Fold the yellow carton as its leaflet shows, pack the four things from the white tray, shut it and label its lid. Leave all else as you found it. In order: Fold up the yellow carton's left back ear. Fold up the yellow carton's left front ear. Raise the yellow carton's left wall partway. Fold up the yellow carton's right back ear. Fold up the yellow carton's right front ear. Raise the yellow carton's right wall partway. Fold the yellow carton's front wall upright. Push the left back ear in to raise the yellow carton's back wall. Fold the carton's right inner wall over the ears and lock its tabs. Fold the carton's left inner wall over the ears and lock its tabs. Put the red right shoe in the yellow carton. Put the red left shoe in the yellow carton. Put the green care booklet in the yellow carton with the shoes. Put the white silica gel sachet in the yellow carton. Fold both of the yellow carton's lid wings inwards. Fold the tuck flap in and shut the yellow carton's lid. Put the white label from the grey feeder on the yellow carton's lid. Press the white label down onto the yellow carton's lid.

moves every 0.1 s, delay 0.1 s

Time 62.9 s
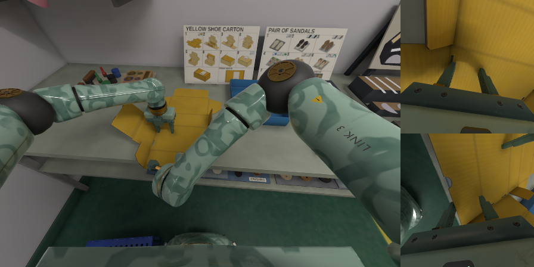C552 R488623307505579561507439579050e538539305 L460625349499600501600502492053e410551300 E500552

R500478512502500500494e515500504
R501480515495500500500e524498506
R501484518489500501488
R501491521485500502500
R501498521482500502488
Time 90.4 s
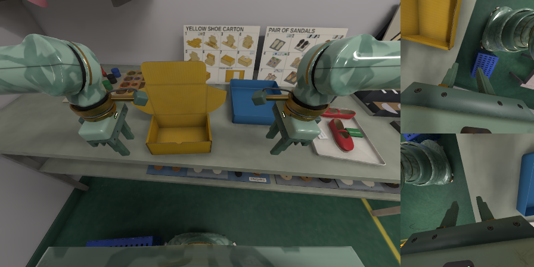C552 R551583302499600502503498600042e619518277 L450583302500600501504501400042e380526277 E500552

hold
hold
L500500499
hold
hold
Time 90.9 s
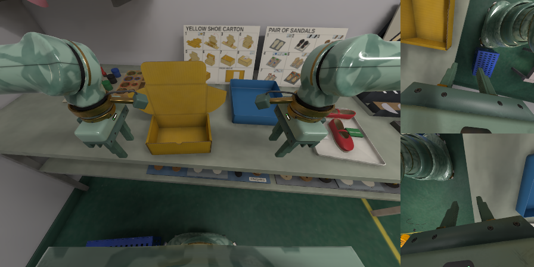C552 R552583301500600500500500600042e620518277 L450583301499600500500500400045e381526277 E500552

hold
hold
hold
R500499499
R500499498
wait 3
B500498500
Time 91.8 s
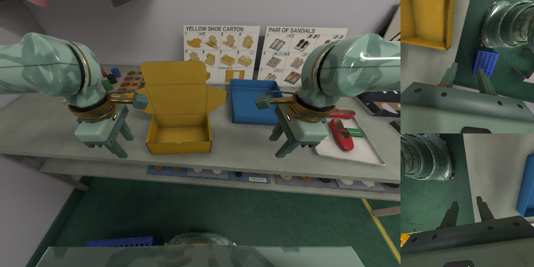C552 R552583301500600500500500600042e620518276 L450583301499600500500500400045e381526277 E500552

B501494500
R501500500 B502487499
B503479498
B504472498
B505466498
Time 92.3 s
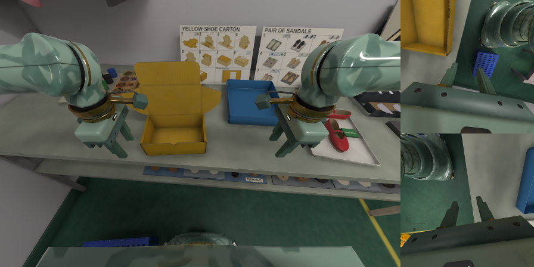C552 R552583301500600500500500600042e619518276 L450583301500600500500500400045e380526277 E500552

B506460498
B507454498
B508448497
B508443496
B509439496
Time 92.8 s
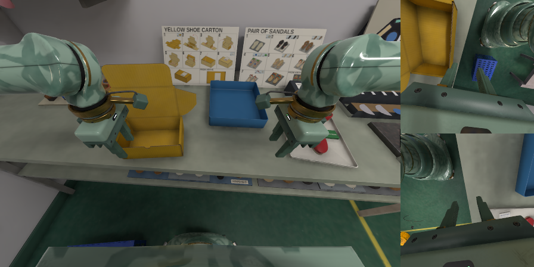C552 R552583301500600500500500600042e617518276 L450583301500600500500500400045e378526277 E500552

B509436496
B510433496
B510430496
B510429496
B510428496
